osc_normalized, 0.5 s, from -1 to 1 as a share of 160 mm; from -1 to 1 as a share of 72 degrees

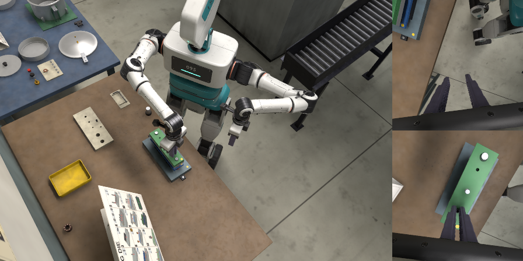R 490 67 131, 1 0 -100, -97 23 -1, 8. L 331 300 182, 0 0 -100, -100 1 0, 40. Base. Camera 1100 339 1453, -50 -14 -86, -39 92 7

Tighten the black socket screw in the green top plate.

[0.000, -0.006, 0.002, 0.003, 0.003, -0.006, 0.63, 0.000, 0.000, 0.000, 0.000, 0.000, 0.000, 0.37, 0.000, 0.000, 0.000]
